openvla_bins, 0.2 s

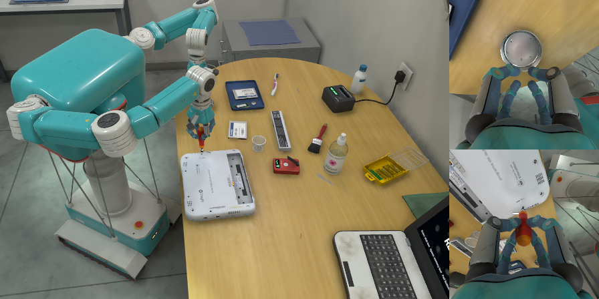R -78 -50 1200, -4 70 71, -47 -64 61, 17, tips 0 -15 122, 14 0 122, 0 15 122, -16 0 122. L -106 -245 1451, -3 72 70, 15 69 -71, 22, tips 0 18 123, 18 0 123, 0 -17 123, -18 0 123. Base. Camera 1674, 3 -72 -69

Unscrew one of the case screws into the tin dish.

128 128 127 130 68 68 4 128 128 128 128 128 128 128 128 128 128 128 128 128 128 128 128 128 128 44 128 128 128 128 128 128 128 128 128 128 128 128 128 128 128
